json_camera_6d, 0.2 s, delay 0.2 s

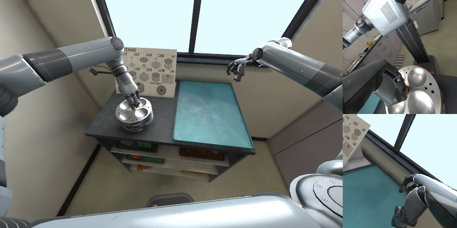R 347 -209 656, -17 65 74, -15 -76 63, 22, tips 17 20 107, 26 73 109, 6 43 74, -13 40 67. L -194 -51 559, 0 63 77, -65 -59 48, 23, tips 17 -26 123, 25 -66 124, 6 -66 124, -14 -43 56. Base. Head -5 50. Camera 546, 0 -64 -77
{"right": {"position": [0.347, -0.209, 0.656], "rotation": [-0.975, 0.003, -0.223, -0.147, -0.759, 0.634], "gripper": 0.022, "thumb": [0.017, 0.020, 0.107], "index": [0.026, 0.073, 0.109], "middle": [0.006, 0.043, 0.074], "ring": [-0.013, 0.040, 0.067]}, "left": {"position": [-0.194, -0.051, 0.559], "rotation": [-0.756, 0.505, -0.416, -0.654, -0.587, 0.476], "gripper": 0.023, "thumb": [0.017, -0.026, 0.123], "index": [0.025, -0.066, 0.124], "middle": [0.006, -0.066, 0.124], "ring": [-0.014, -0.043, 0.056]}, "base": [0.000, 0.000, 0.000], "head": [-0.091, 0.872]}

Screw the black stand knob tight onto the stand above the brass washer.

{"right": {"position": [0.347, -0.209, 0.656], "rotation": [-0.975, 0.003, -0.223, -0.147, -0.759, 0.634], "gripper": 0.022, "thumb": [0.017, 0.020, 0.108], "index": [0.026, 0.073, 0.109], "middle": [0.006, 0.044, 0.074], "ring": [-0.013, 0.040, 0.067]}, "left": {"position": [-0.194, -0.052, 0.558], "rotation": [-0.751, 0.508, -0.422, -0.660, -0.582, 0.475], "gripper": 0.027, "thumb": [0.017, -0.025, 0.123], "index": [0.025, -0.068, 0.124], "middle": [0.006, -0.068, 0.125], "ring": [-0.014, -0.042, 0.056]}, "base": [0.000, 0.000, 0.000], "head": [-0.091, 0.873]}
